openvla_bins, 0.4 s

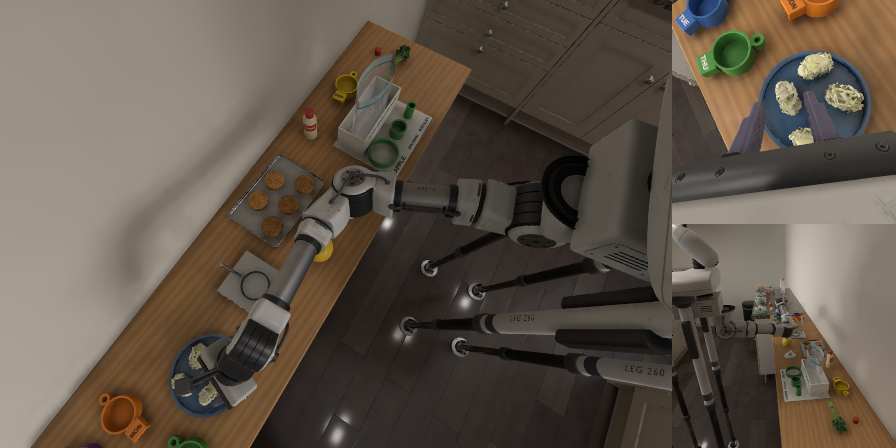R -253 335 620, -53 63 57, -63 -74 23, 44. Base. Camera 1700, 3 -32 -95

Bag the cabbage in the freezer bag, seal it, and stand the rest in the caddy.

121 137 143 128 125 119 102 128 128 128
